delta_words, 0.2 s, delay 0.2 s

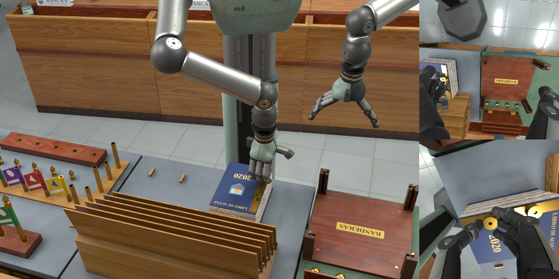R 110 1042 1119, 1 100 -1, -47 -1 -88, 21, tips 0 -18 145, 23 13 146, 0 21 148, -23 13 145. L 346 862 1148, -4 100 2, 94 4 -34, 126, tips 0 93 134, 23 -90 136, 0 -91 136, -23 -91 135. Base. Camera 1165, -4 62 78, 100 6 0

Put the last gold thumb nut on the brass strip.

R down 3 close 15t500504499i500500500m500491497r500500500 L right 0 tipaway 0t500500500i500500500m500501501r500500500 B500500500
